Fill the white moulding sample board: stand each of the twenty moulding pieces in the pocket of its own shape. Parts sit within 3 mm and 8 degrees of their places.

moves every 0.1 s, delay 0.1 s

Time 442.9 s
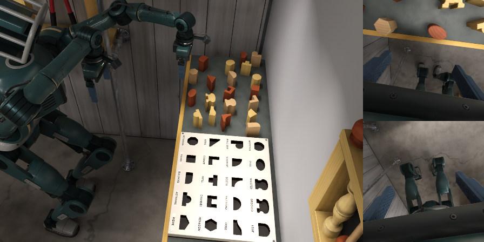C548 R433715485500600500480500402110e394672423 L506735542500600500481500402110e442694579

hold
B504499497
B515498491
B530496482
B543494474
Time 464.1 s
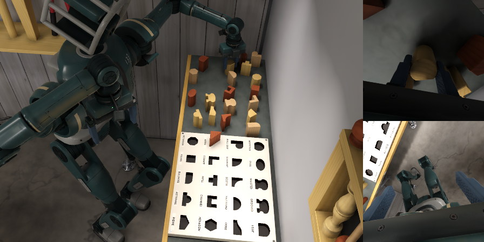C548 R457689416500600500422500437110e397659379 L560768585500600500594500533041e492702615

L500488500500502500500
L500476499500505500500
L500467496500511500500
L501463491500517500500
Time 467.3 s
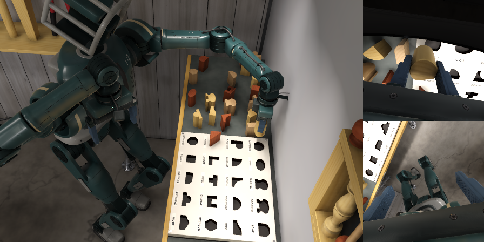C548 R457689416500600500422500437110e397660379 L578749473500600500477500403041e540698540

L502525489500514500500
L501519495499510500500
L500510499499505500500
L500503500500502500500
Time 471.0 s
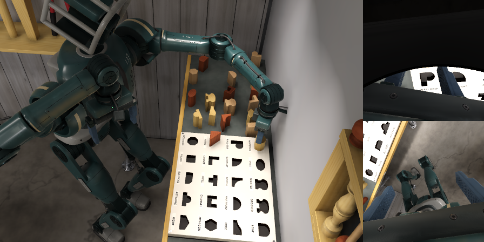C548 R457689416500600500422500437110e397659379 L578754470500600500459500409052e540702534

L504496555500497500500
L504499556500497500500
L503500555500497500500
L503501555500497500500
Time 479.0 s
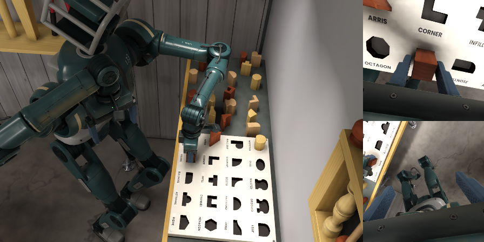C548 R457689416500600500422500437110e397659379 L513765453501600500491501400043e538706524

L505460509
L510463519
L518477533
L523492544500501500509
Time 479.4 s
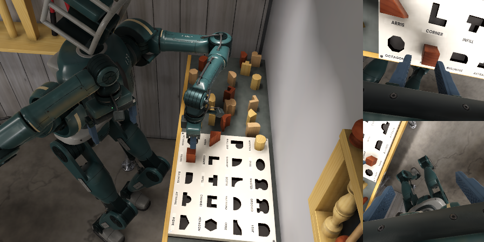C548 R457689416500600500422500437110e397659379 L516749459501600500491500400043e539697528

L526499550
L526501551501501500500
L526501551501501500500e493501556
L526500550e488499554
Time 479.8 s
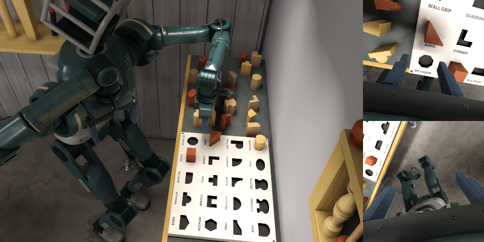C548 R457689416500600500422500437110e397659379 L527748480501600500489500401052e540698551

L527500551500501500500e484500553
L526500550
L527499550
L526501550501501500500
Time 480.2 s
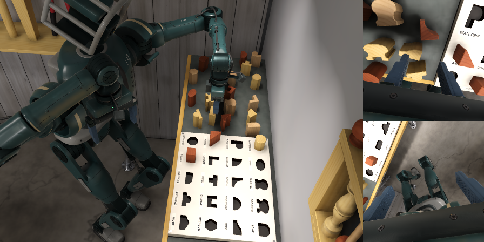C548 R457689416500600500422500437110e397659379 L539748502501600499488499401052e533698575

L527500551
L526500551
L526500550500501499500
L527500551
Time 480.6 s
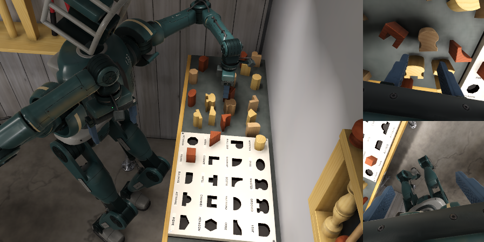C548 R457689416500600500422500437110e397659379 L550748524500600499487499401052e523700592

L526500550501501500500
L526500550
L526500550501501500500
L526500551
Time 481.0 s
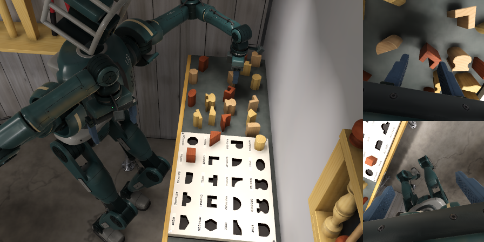C548 R457689416500600500422500437110e397659379 L562748546500600500486500401052e513701602

L526500550500501500500
L527500550
L527501550500501499500
L526502550501501499500
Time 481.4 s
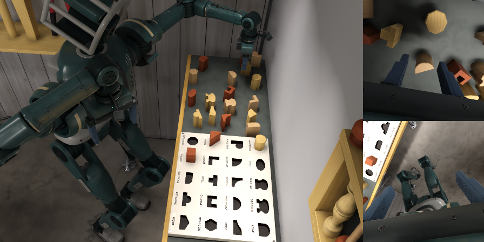C548 R457689416500600500422500437110e397659379 L573748568500600499485499401052e509701605

L526503550501501500500
L526505549
L525508547
Re501500500 L523510543501501499500e513498489
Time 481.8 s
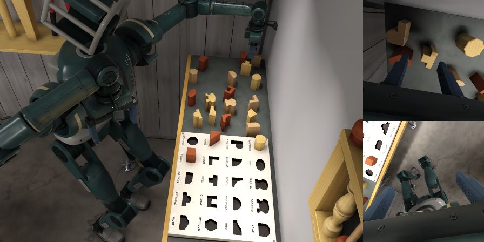C548 R457689416500600500422500437110e397659379 L584750590500600499484499401052e510701604

L517512531
L511512519500501499500
L505510509
hold
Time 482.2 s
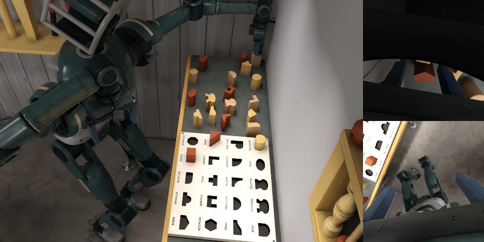C548 R457689416500600500422500437110e397659379 L591755602500600499482499402052e515701600

L501500499
hold
L501501499
L500508499
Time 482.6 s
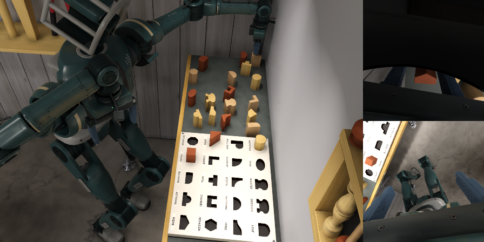C548 R457689416500600500422500437110e397659379 L591756602501600499482499402052e516701600

L499516499
L499522500
L500523500
L500518500
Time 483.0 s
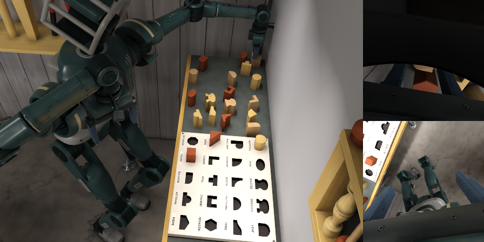C548 R457689416500600500422500437110e397659379 L591763602501600499482499402052e516702600

L500511500
L500505500
hold
hold
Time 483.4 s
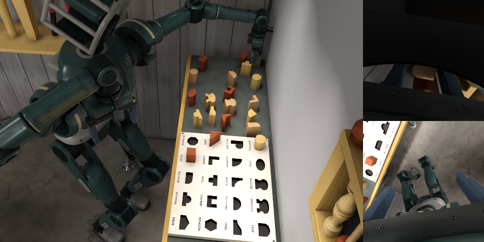C548 R457689416500600500422500437110e397659379 L591767602501600499482499402052e516704599

L500500500500500500472
hold
hold
hold
hold
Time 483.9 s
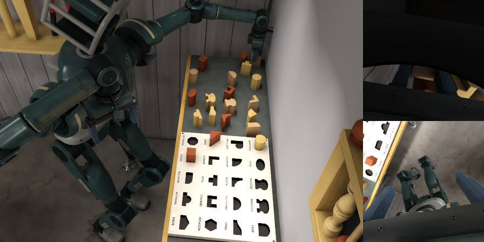C548 R457689416500600500422500437110e397659379 L591767601501600499482499402037e516704599

hold
L500498500501501500500
L500490499501505500500
L500481498500511500500
L499473495499515500500
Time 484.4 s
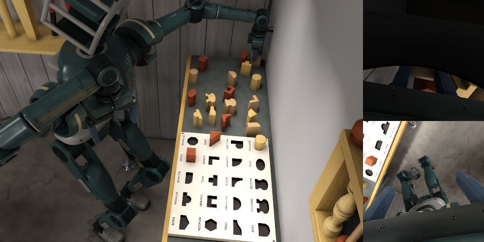C548 R457689416499600500422500437110e397659379 L591766601501600500479500402037e516703599

L498468492500518500500
L497468487500519500500
L496471482500519500500
L495476477500519500500
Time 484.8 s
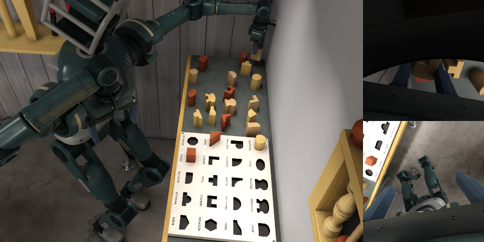C548 R457689416499600500422500437110e397659379 L590753598501600499455500411037e515701601

L494481472500520501500
L493487469500520501500
L493491467500519500500
L493495466500519500500
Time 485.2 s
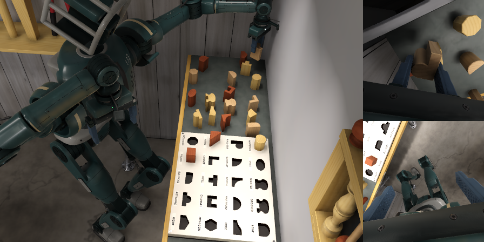C548 R457689416499600500422500437110e397659379 L587744587500600500431500428037e514700601

L492498466499519500500
L492500466499519500500
L492500466500519500500
L492500466500519500500e506497494
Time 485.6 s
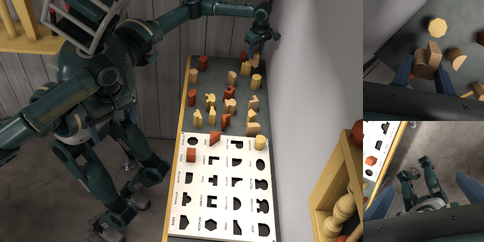C548 R457689416499600500422500437110e397659379 L584743572501600499413500450037e515700600

L492500466500519501500e507497493
L493500466500519500500e508498491
L493500466500519500500e507498492
L492499466499519500500
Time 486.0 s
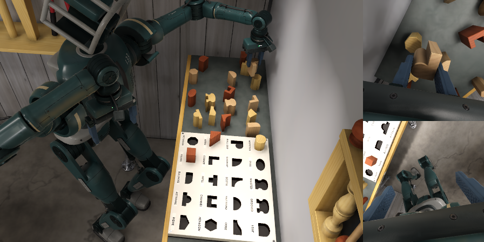C548 R457689416499600500422500437110e397659379 L580743557501600500403501477037e518700597

L492499466499520500500
L492500467500519500500
L492500466500519500500
L492500466500519500500
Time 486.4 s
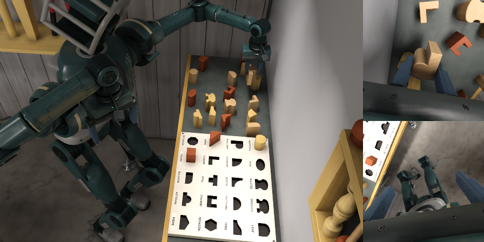C548 R457689416500600500422500437110e397659379 L577743543501600499400501506037e522699593

L493500466500519500500
L492500466500519500500
L492500466500519500500
L492499467499519500500
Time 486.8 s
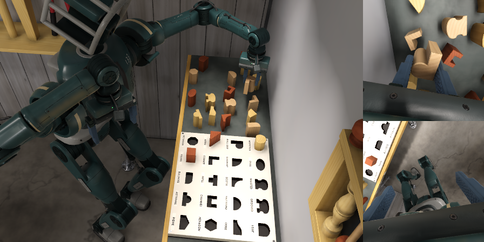C548 R457689416500600500422500437110e397659379 L573743528501600500406501535037e527699586

L493499467499519500500e511495481
L492500466500519500500
L492500466500519500500
L492500466500519500500
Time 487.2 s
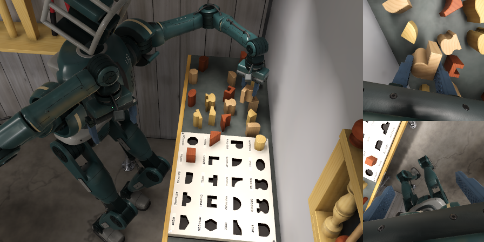C548 R457689416499600500422500437110e397659379 L570743513501600499420501560037e532697578

L493499467500519500500
L493500466500520500500
L492500466500519500500
L492501466500519500500
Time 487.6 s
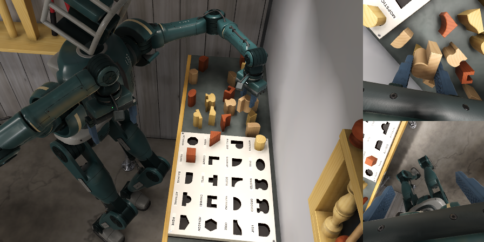C548 R457689416500600500422500437110e397659379 L567743499500600500441501581037e536697567

L492502467500519500500
L492505467500520500500e505498474
L493508468499519500500
L493513470499519500500
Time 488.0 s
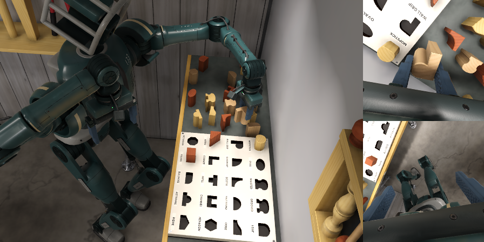C548 R457689416499600500422500437110e397660379 L563744484500600500467500594037e539697555

L493518472500519500500
L495522479500518500500
L496525486500517500500
L498522493500513500500
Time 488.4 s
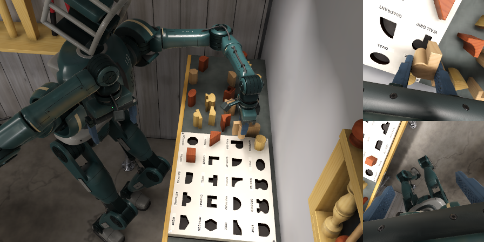C548 R457689416500600500422500437110e397660379 L560751472500600500494500600037e540700545

L499516497499509500500
L500507499
L500502500
hold
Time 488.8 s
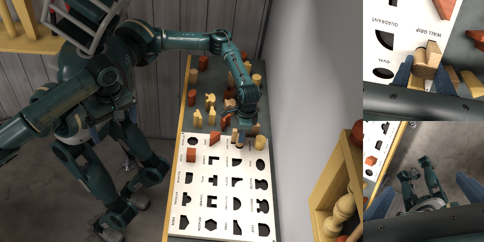C548 R457689416500600500422500437110e397660379 L560758470500600499509501600037e540704543

L500500500501500500500
hold
L500499500
hold
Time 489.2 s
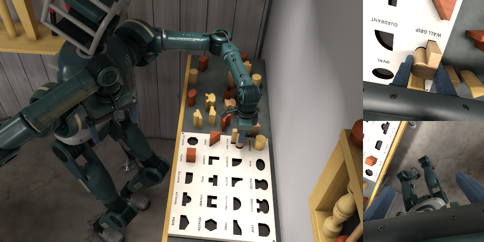C548 R457689416500600500422500437110e397660379 L560758470500600500509500600037e540704543

hold
L500501500
L501503500
L501505500
L500505500
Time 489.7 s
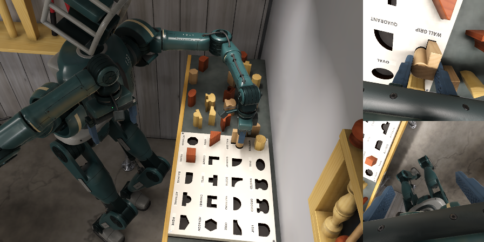C548 R457689416500600500422500437110e397660379 L560759471500600500509500600037e540704543

L500505500
L500505500
L500506500
L500506500
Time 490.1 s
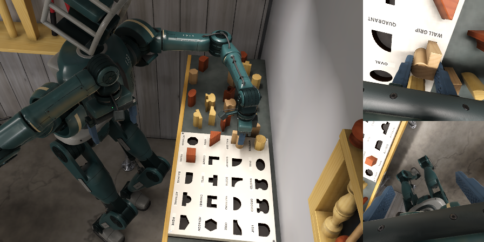C548 R457689416500600500422500437110e397660379 L560762470500600500509500600037e540705543

L500506500
L500506500
L500506500500500500511
hold
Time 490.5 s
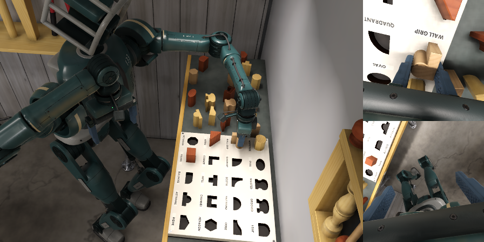C548 R457689416500600500422500437110e397660379 L560764470500600500509500600037e540706543

L500501500
hold
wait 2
L500489500e500491502
L500478500
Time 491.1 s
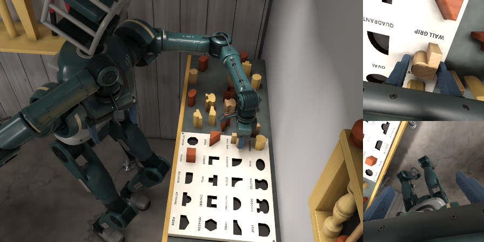C548 R457689416500600500422500437110e397660379 L560765470500600500509500600048e540707543

L501467503500498500500
L502464508500495500500
L505471526500489500500
L507484545500483500510
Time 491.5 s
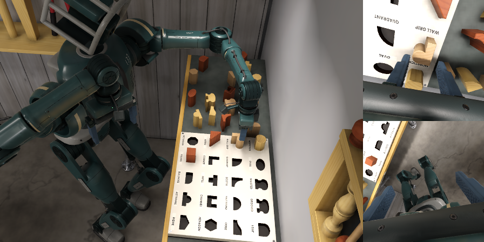C548 R457689416500600500422500437110e397659379 L561752472500600500505500600048e540701544

L509494555500481500500
L509498556500481500500e489497548
L509500556500481501500
L509500556500481501500
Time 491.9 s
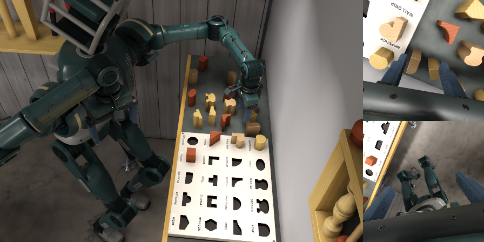C548 R457689416500600500422500437110e397660379 L564748494500600500479501598058e538699564

L509501556500482500500
L509500557500481500500
L509500556500481500500
L509500556501481500500
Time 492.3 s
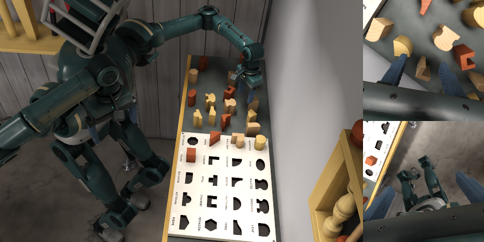C548 R457689416500600500422500437110e397660379 L568748518500600499452501588058e530700582

L509500556501482500500
L509501556501481500500
L510502557500481500500
L510502556500481500500
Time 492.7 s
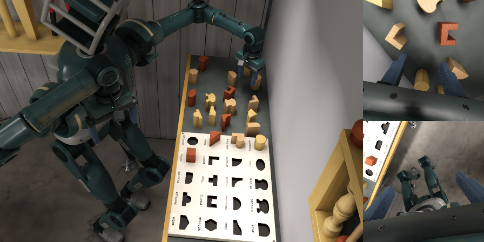C548 R457689416500600500422500437110e397660379 L572748542500600499429501571058e520701596

L509503556501481500500
L509505556501482500500
L508508552500483500500
L507510547500484500500
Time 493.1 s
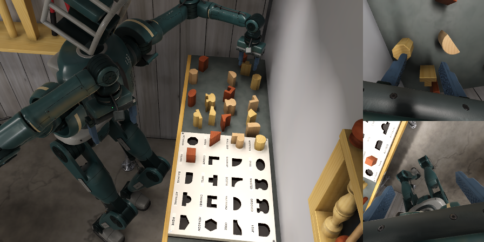C548 R457689416500600500422500437110e397660379 L576750566500600499412501548058e511701604

L505512534501487500500
L503513520501491500500
L502509509
hold
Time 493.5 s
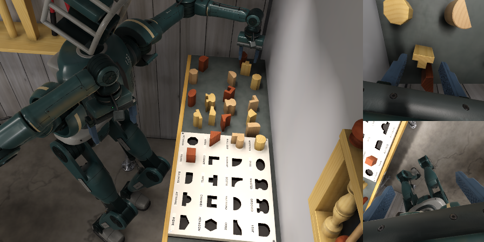C548 R457689416500600500422500437110e397660379 L579755582500600499405500530058e508702606

hold
hold
L500500500500499500500
L500501500
L500508500
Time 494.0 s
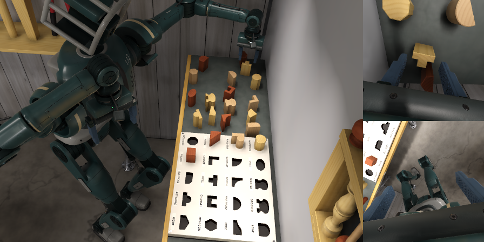C548 R457689416500600500422500437110e397660379 L579756582500600499404500529058e507702606

L500516500
L500521500
L500523500
L500518500
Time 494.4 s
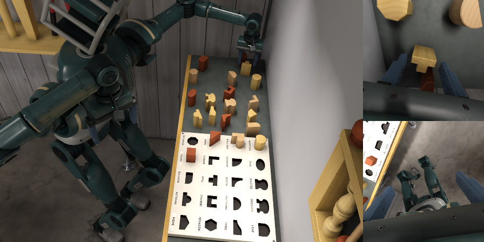C548 R457689416500600500422500437110e397660379 L579762582500600499404500529058e508702606

L500512500
L500505500
hold
hold
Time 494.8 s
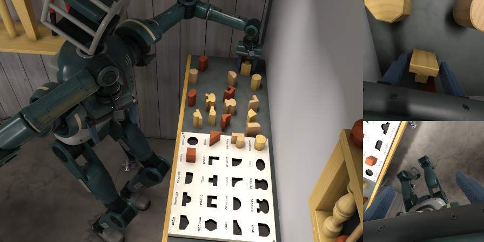C548 R457689416500600500422500437110e397660379 L579767582500600499404500529058e508703606

L500500500500500500472
hold
hold
hold
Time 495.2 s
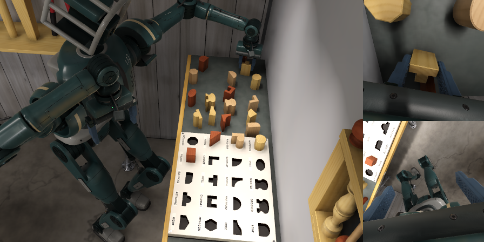C548 R457689416500600500422500437110e397660379 L579767582500600499404500529044e508703606

hold
hold
L500492499500498500500
L499479496500494500500
L497468488500490500500
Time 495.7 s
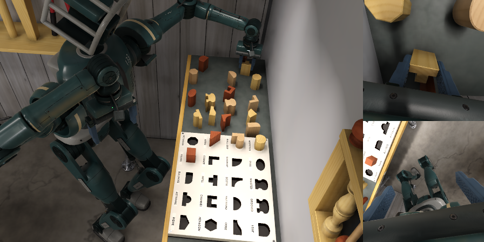C548 R457689416499600500422500437110e397660379 L579766582500600499404500527043e508702606

L493462476500487500500
L490464465500485500500
L488471457500484500500
L487479452500484500500
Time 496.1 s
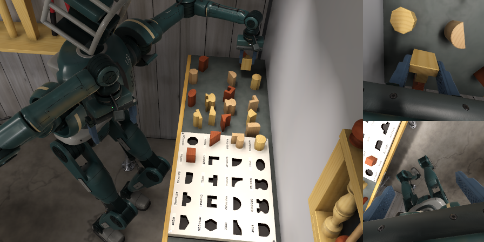C548 R457689416500600500422500437110e397660379 L576751573501600500400501510043e508701606

Re500499500 L486485449500484501500e514495489
L485490447499484501500
L485493447499484500500
L485498448500484500500
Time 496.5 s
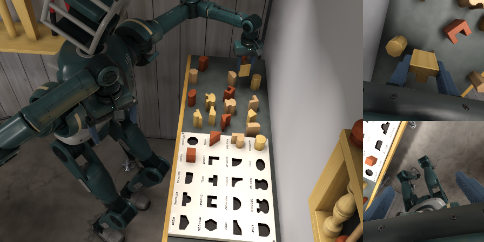C548 R457689416499600500422500437110e397659379 L570744551501600500401501486043e514700601

L485498447500483500500
L485499446499483501500
L485500447499484501500e522496472
L485500447500484500500e522494469
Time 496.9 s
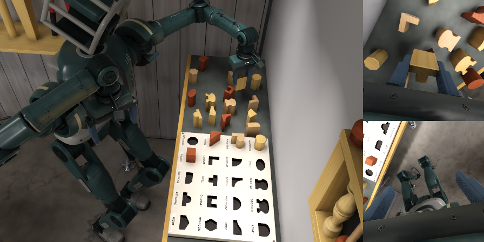C548 R457689416499600500422500437110e397659379 L563743528501600500407501462043e523699591

L485500447500484500500
L484500447499484500500
L485500447499484500500
L485500447500484500500
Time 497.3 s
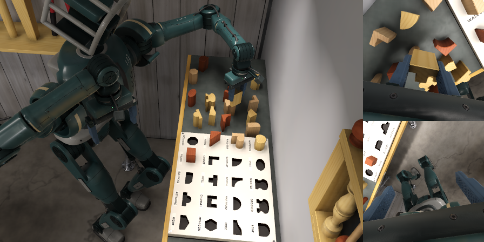C548 R457689416499600500422500437110e397660379 L556743506500600500419501442043e533698576

L485500448500483500500
L485500448499484500500e511494455
L485500447499484500500
L485500447500484500500
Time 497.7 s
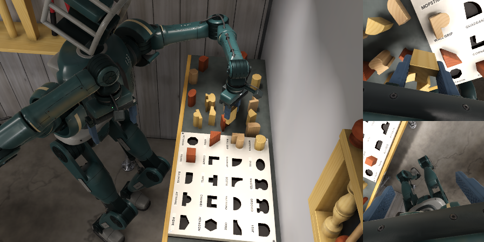C548 R457689416500600500422500437110e397659379 L550743483500600500435501424043e539696557

L485502447500484500500
L485503447499484500500
L485505448499484499500
L485508448500484499500e490499449
